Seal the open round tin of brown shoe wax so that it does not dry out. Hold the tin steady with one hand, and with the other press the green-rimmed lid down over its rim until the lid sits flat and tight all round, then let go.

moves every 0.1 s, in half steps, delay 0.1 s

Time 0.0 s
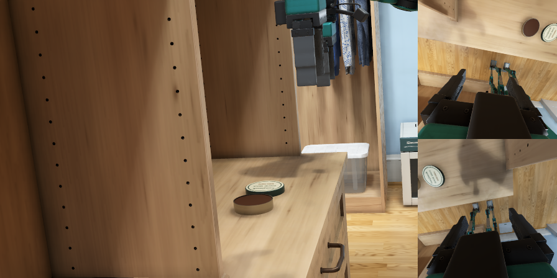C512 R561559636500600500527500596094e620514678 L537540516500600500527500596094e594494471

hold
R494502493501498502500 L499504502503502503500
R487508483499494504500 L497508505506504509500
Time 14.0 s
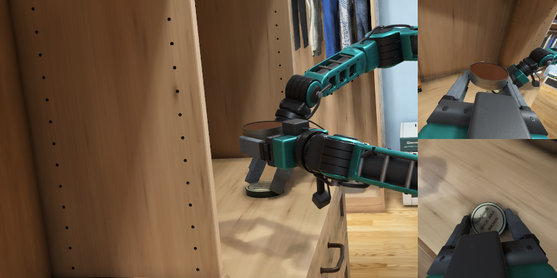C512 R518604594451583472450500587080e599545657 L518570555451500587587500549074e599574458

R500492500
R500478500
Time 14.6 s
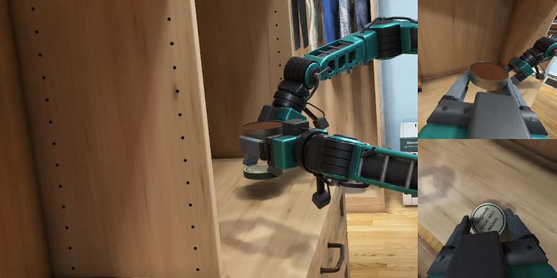C512 R518589593451583472451500587080e599537658 L518570555451500587587500549074e599574458

R500404469497500505500
R500402463
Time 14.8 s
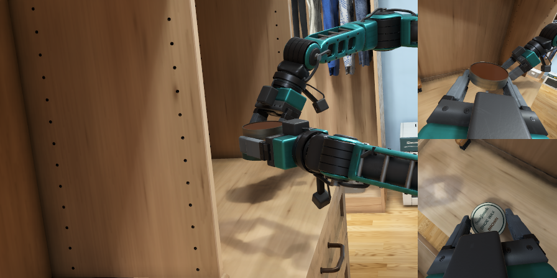C512 R518578590450582471451500587080e599532656 L518570555451500587587500549074e599574458

R499402459497500505500e495446472
R499404459
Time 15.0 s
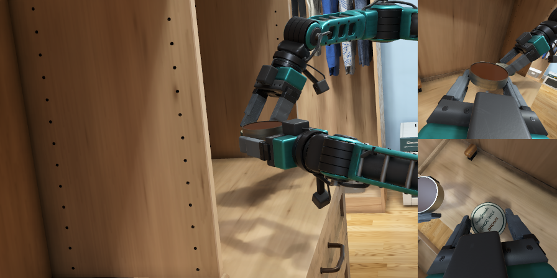C512 R518567585448581471451500587080e599526653 L518570555451500587587500549074e599574458

R502418452497500505500
R502442435498500507500
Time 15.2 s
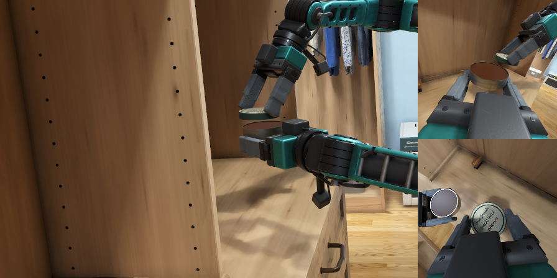C512 R518557580447579470451500587080e598522649 L518570555451500587587500549074e599574458

R501468417496500507500
R501488402496500507500
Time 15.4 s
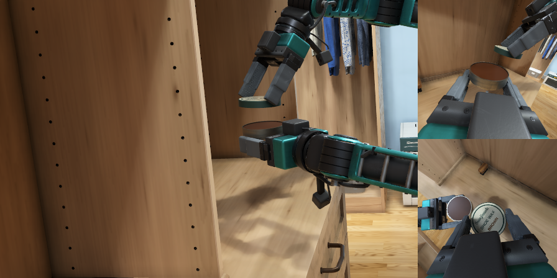C512 R518554571445578469451500587080e597520643 L518570555451500587587500549074e599574458

R500502407496500507500
R500510423495500505500
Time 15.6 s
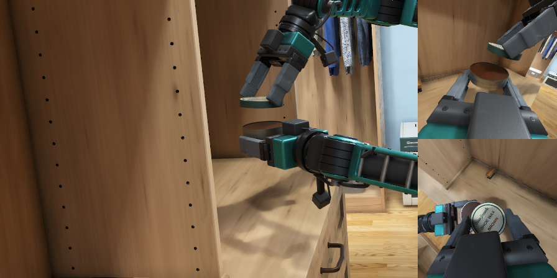C512 R518554560443576468451500587080e595519636 L518570555451500587587500549074e599574458

R501512448497500505500
R502512475
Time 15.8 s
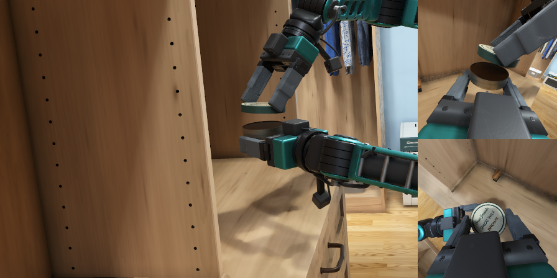C512 R519555554442574467451500587080e594520631 L518570555451500587587500549074e599574458

R500508494
hold
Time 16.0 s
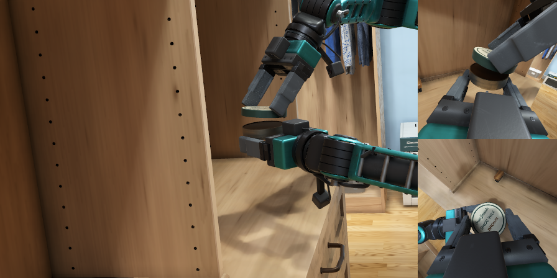C512 R519556553442574467451500587080e594520631 L518570555451500587587500549074e599574458

hold
hold
R502508499
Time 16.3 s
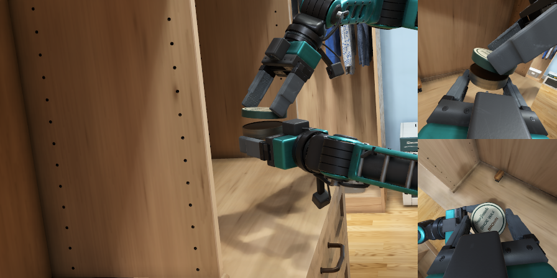C512 R519556553442574467451500587080e594520631 L518570555451500587587500549074e599574458

R502514501
R501514502
